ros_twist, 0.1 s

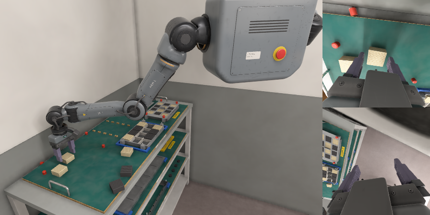R 560 -173 399, 0 0 -100, 0 -100 0, 94. L 174 769 46, 0 0 -100, 78 -63 0, 63. Base. Camera -725 455 656, 90 -15 -41, -18 -98 -3

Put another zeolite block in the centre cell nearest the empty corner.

right_twist: {linear: {x: 0.000, y: 0.000, z: 0.000}, angular: {x: 0.00, y: 0.00, z: 0.00}}
right_gripper: {position: 0.094}
left_twist: {linear: {x: 0.005, y: 0.000, z: -0.010}, angular: {x: 0.00, y: 0.00, z: 0.00}}
left_gripper: {position: 0.063}
cmd_vel: {linear: {x: 0.000, y: 0.000}, angular: {z: 0.00}}
